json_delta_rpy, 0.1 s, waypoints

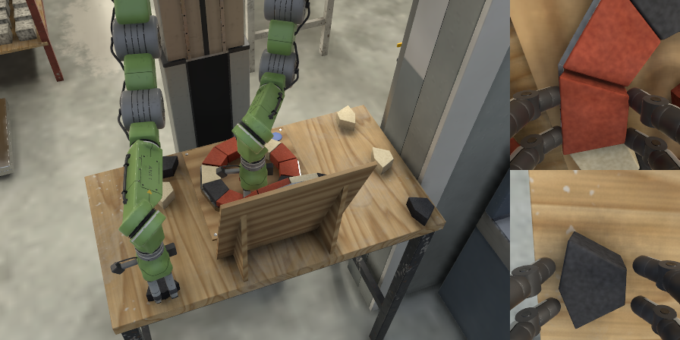R 580 -311 36, 0 0 -100, -100 -8 0, 60, tips 19 -38 147, 18 38 147, -18 38 146, -18 -38 147. L 433 -25 52, 0 0 -100, -97 25 0, 47, tips 18 31 146, 18 -32 147, -18 -32 146, -18 31 146. Base. Camera 1208 -290 1161, -60 21 -77, 33 94 0

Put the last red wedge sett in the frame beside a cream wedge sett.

{"right": {"position": {"x": -0.1, "y": 0.1, "z": 0.5}, "rotation": {"roll": 0.0, "pitch": -0.1, "yaw": 0.0}, "grip": 0.48, "thumb": {"thumb_x": 0.0, "thumb_y": -0.2, "thumb_z": 0.0}, "index": {"index_x": 0.0, "index_y": 0.7, "index_z": 0.0}, "middle": {"middle_x": 0.0, "middle_y": 0.7, "middle_z": 0.0}, "ring": {"ring_x": 0.0, "ring_y": -0.8, "ring_z": 0.0}}, "left": {"position": {"x": 0.1, "y": 0.5, "z": -10.7}, "rotation": {"roll": -0.2, "pitch": -0.1, "yaw": -0.6}, "grip": 0.25, "thumb": {"thumb_x": 0.0, "thumb_y": -20.4, "thumb_z": -6.0}, "index": {"index_x": 0.0, "index_y": 29.8, "index_z": -9.9}, "middle": {"middle_x": 0.0, "middle_y": 29.8, "middle_z": -9.9}, "ring": {"ring_x": 0.0, "ring_y": -29.3, "ring_z": -9.8}}, "base": {"forward": 0.4, "left": 0.0, "turn_left": 0.0}}
